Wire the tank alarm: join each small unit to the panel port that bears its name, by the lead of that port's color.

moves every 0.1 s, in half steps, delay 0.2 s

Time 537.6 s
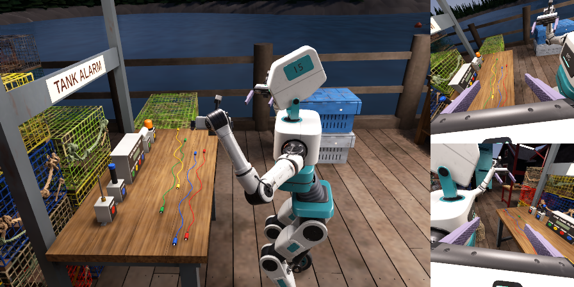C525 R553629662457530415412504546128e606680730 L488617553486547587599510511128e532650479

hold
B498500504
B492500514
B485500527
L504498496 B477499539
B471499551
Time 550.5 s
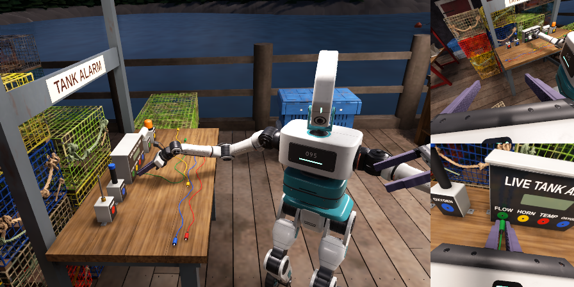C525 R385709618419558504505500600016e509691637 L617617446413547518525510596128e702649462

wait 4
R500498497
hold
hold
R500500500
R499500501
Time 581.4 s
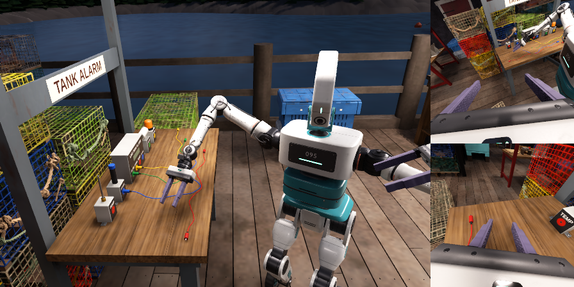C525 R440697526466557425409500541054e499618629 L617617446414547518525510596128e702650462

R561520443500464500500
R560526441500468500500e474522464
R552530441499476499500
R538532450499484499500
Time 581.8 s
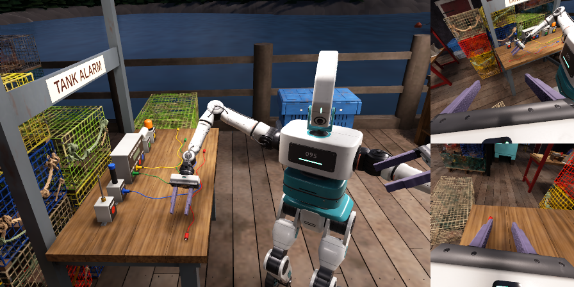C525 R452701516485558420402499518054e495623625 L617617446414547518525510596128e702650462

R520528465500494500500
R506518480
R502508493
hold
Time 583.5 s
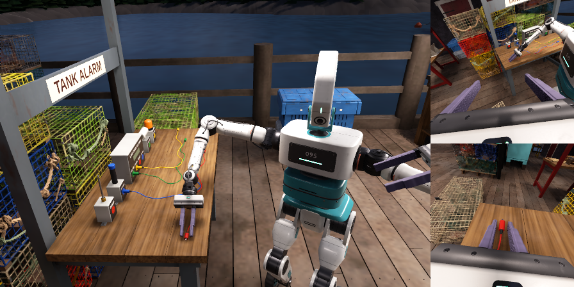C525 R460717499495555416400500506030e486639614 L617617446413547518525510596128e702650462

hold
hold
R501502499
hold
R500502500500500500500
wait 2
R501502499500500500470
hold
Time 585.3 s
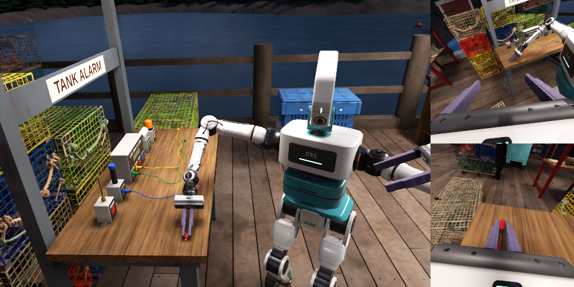C525 R460718499495554416400500506016e486639614 L617617446413547518525510596128e702650462

R504480513
R506462524500504500500
R506458538500510500500
R504462548500516500500
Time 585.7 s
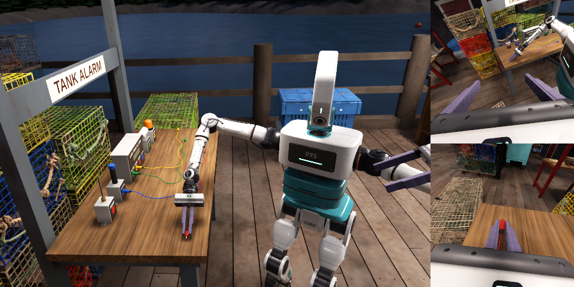C525 R461715501495554416400500506016e487636614 L617617446414547518525510596128e702650462

R498468554500522500500
R491474558500526500500
R485476560501530499500
R475478561501532499500
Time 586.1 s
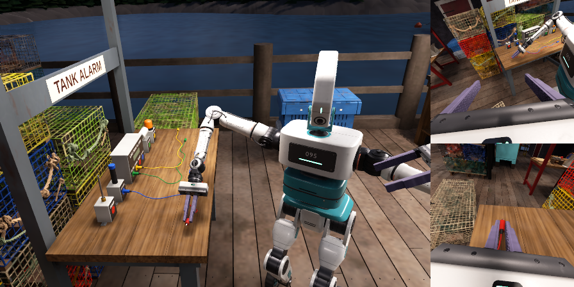C525 R461707512483554418402500520016e492630626 L617617446413547518525510596128e702650462

R461480561500536500500
R450484555500538500500e522504532
R443490548501536501500e512504519
R438494539503536500500e501510507
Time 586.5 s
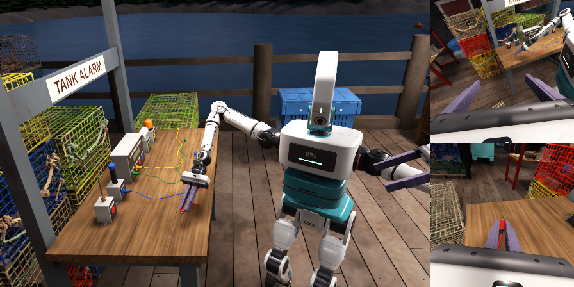C525 R454702526463554425411500545016e499628637 L617617446413547518525510596128e702650462

R434494529500538500500e492516497
R433496522500538500500e485526492
R431498517501536501500
R432500512501536501500
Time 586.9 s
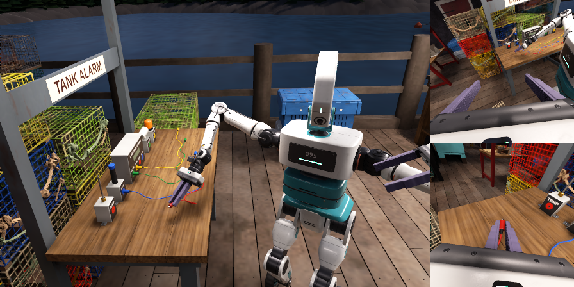C525 R440701533443554438427500568016e500630639 L617617446413547518525510596128e702650462

R432502509499536501500
R432504509499538501500
R432506509501538501500e486662458
R430508508501538501500e490638433
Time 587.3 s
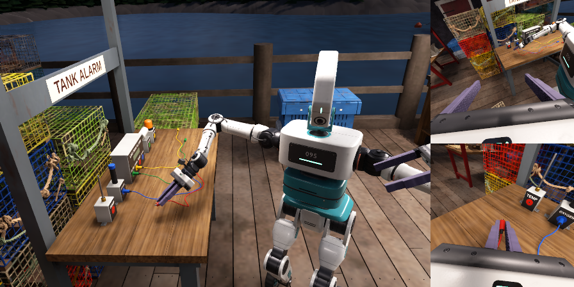C525 R425701536428554456448500585016e495645636 L617617446413547518525510596128e702650462

R429506500500536503500
R428510499500536503500
R425510499500538503500
R421512497500538503500
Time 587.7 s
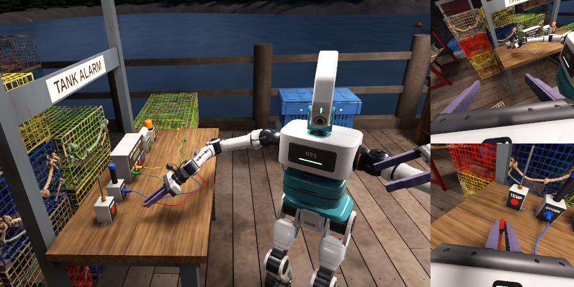C525 R410703537419555478474500597016e492675623 L617617446414547518525510596128e702650462

R417514496500534503500
R421514497500524503500
R429510500500514503500
R445504502
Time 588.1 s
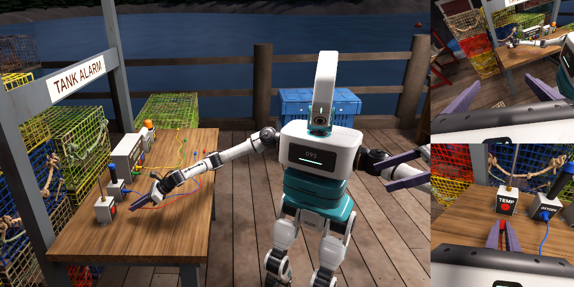C525 R392707536417556500501500600016e490684599 L617617446414547518525510596128e702650462

R462500503
R479498504
hold
R497498500
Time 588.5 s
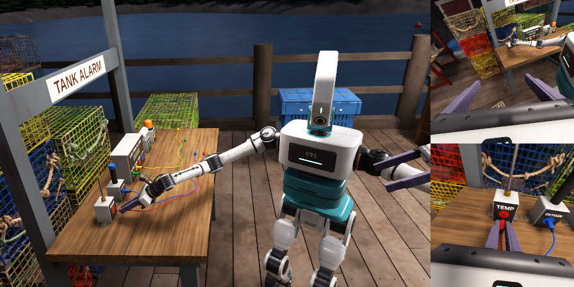C525 R382709536417555504505500600016e490681588 L617617446413547518525510596128e702650462

hold
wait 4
R499498501
hold
hold
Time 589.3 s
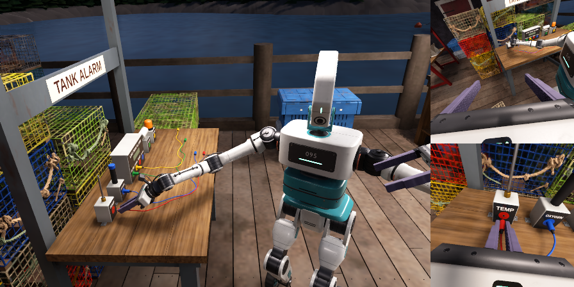C525 R382709536416555504504500600016e490681588 L617617446413547518525510596128e702650462

hold
R493500501
R486498505
R484498504
R486500502
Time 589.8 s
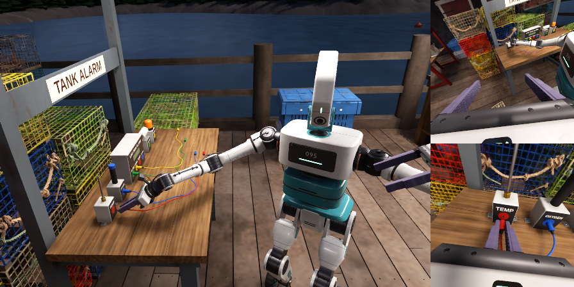C525 R381708537416555504505500600016e489681588 L617617446413547518525510596128e702650462

R486500500
R486498500
R483496499
R479496501
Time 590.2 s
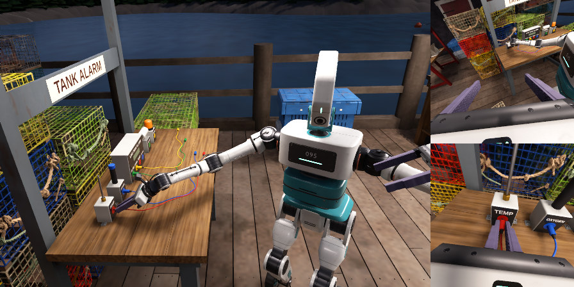C525 R378708537417555504504500600016e489679585 L617617446413547518525510596128e702650462

R476496501
R476496501
R480496502
R480496502500498506500
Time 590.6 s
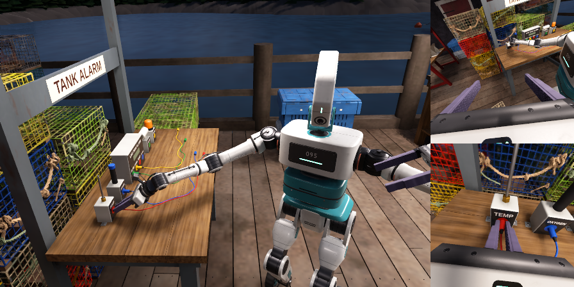C525 R376708537417556504505500600016e489677582 L618617446413547518525510596128e702650462

hold
hold
R487496501
R493496501
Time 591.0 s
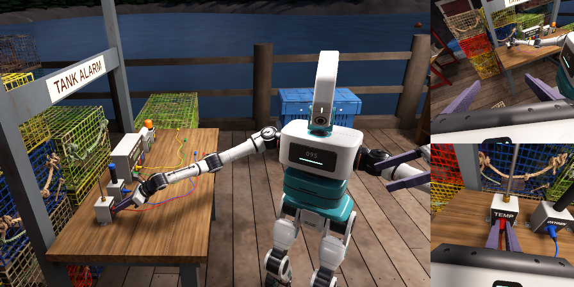C525 R376708537418556505505499600016e489677582 L618617446413547518525510596128e702650462

R499496501
R501496501
hold
hold
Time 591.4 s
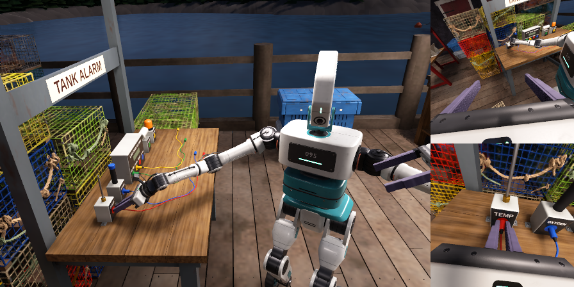C525 R376708537417555504504500600016e489678583 L617617446414547518525510596128e702650462

R503496500500500500535
hold
hold
R503496500
hold
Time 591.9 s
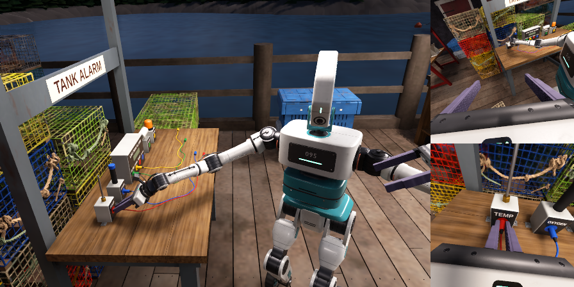C525 R376708537417555503504500600023e489678584 L617617446414547518525510596128e702650462

hold
R503498500
R514482498
R528464498
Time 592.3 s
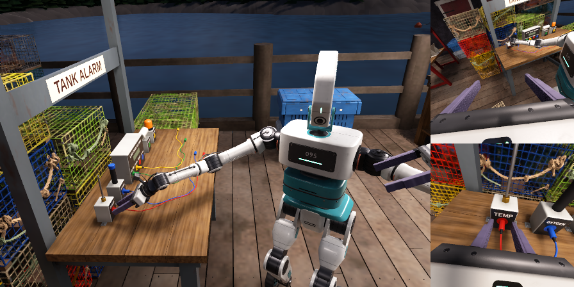C525 R376708537416555504504500600051e489678584 L617617446414547518525510596128e702650462

R545450499500498500500
R559442499500494500500
R571438494500488500500
R578438493501482499500
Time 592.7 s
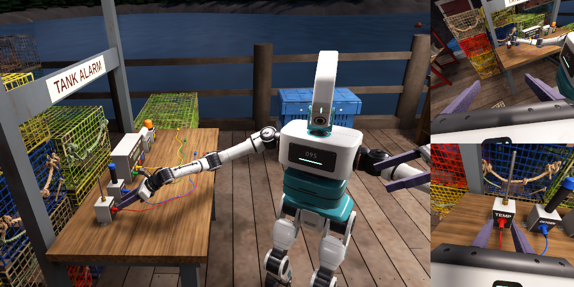C525 R384699537416554502503500600051e488679589 L617617446414547518525510596128e702650462

R582442491501478499500
R584446490500476497500
R585446492500474497500
R588448492500472497500
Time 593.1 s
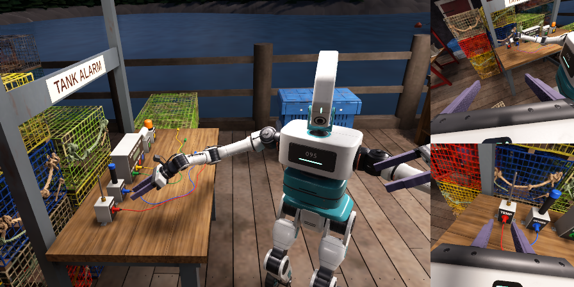C525 R402686535417554490488500599051e488677603 L617617446413547518525510596128e702650462

R589450490502470496500e504476548
R589452490502470496500
R592452490500472497500
R592454490500472497500
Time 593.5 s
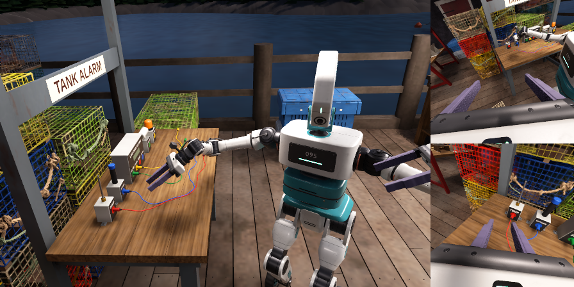C525 R419676534420555476470499595051e489672615 L617617446413547518525510596128e702650462

R592454490500472497500
R594456492500472497500
R594456492501476499500
R588458492501478499500e497492497
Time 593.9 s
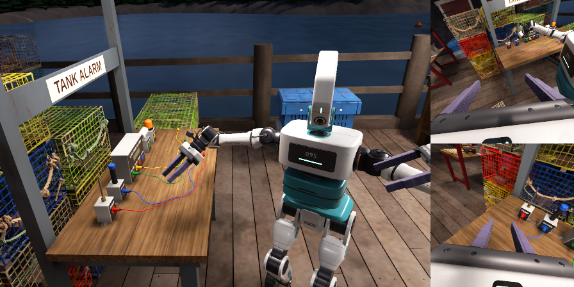C525 R439665532428556460451500587051e490665625 L617617446414547518525510596128e702650462

R572466493500482497500e496496493
R557476496500488497500e495496489
R533484497
hold
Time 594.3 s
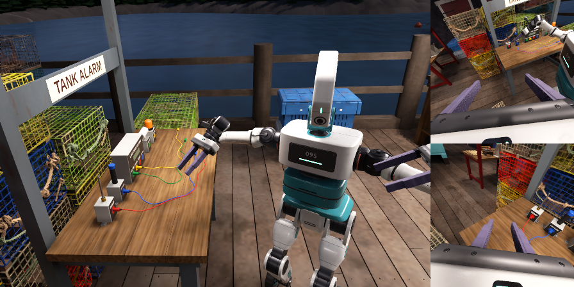C525 R459656531436557448437499577051e490661626 L617617446414547518525510596128e702650462

hold
hold
R500500500
B494500506
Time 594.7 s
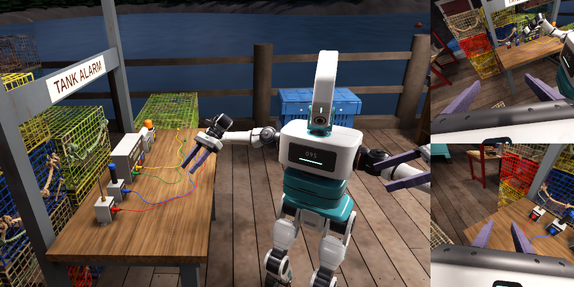C525 R462655531437558448436499577051e489661624 L617617446413547518525510596128e702650462

B485500518
B475499531
R503496500499498501500 L506498503 B466499543
B458498553
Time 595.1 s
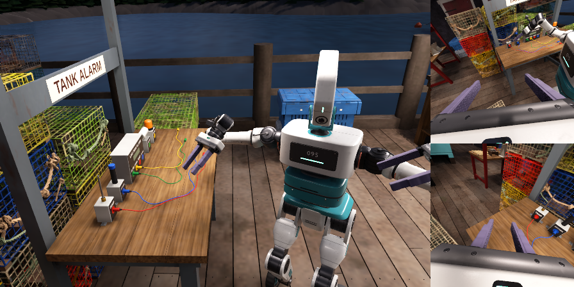C525 R464655529439558446434500575051e490661624 L621617448413547516523509597128e706650466

R503498500500500500500 L504498502 B452497561
B447497567
B444497571
L501500501 B442496574
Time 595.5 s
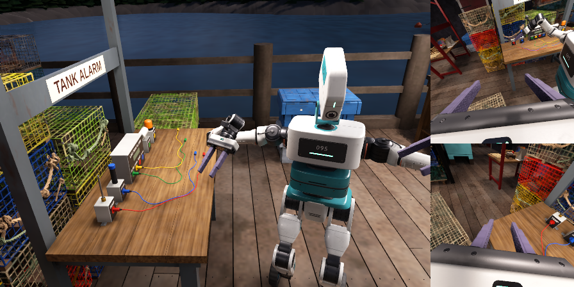C525 R485655520450557435421500561051e492661618 L655617469412547500505510599128e731650497

R500500500 B442495574
B444496571
B448497566
B453497559
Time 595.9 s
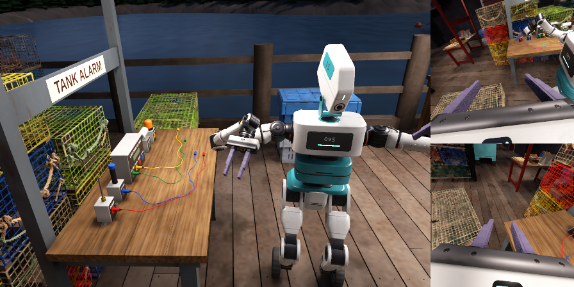C525 R513655514466557426409500542051e497661611 L690617504414547479482510598128e757650547

B460498551
R497502500 L496500498 B468499541
B478499529
R499502499 L497502497 B488500516
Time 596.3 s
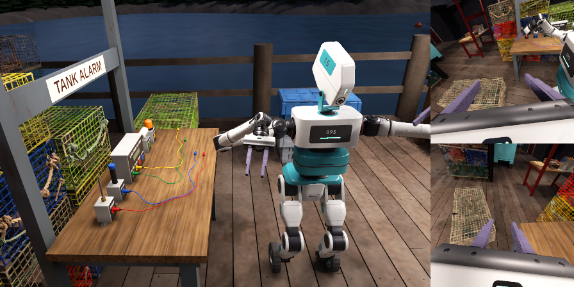C525 R532654514478557421404500527051e502661607 L708616532418547466466510594128e770650592

R496502498 L495502494 B495500503
B494500491
B486500480
B477501469
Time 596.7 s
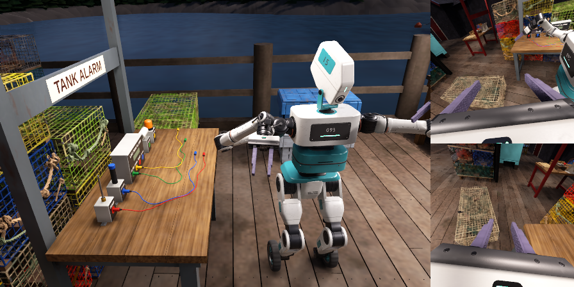C525 R539655515482557420402500521051e503661607 L713617542420547462462510592128e772650607

R498498507 B469501458
B462502448
R497498503 L497500500 B456502440
B451503434
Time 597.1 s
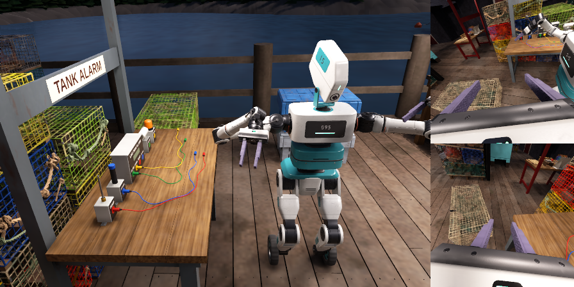C525 R525655538474557422405500532051e501660629 L702617545417547471472510595128e768650603

B448503429
R501500501 B446504426
R501500501500502500500 B445504424
B445504425
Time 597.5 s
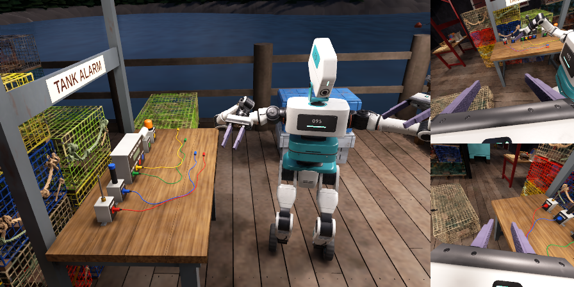C525 R507655586458557429414500551051e502660678 L681617556412547489493510599128e758650599

R500500500 B447504427
B450504431
B455503437
B460502444
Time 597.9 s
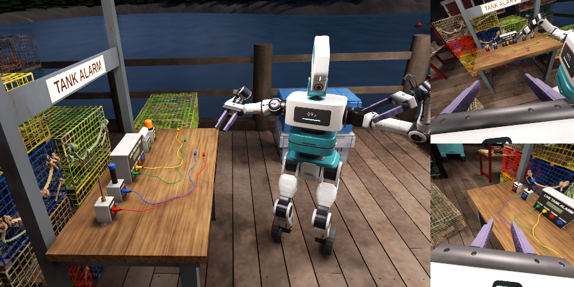C525 R500655642443557441428500570051e516660733 L662617573412547509516510598128e747650596

R500502497 B466501453
B473501463
R500500497 L501500499 B481501474
B490500485
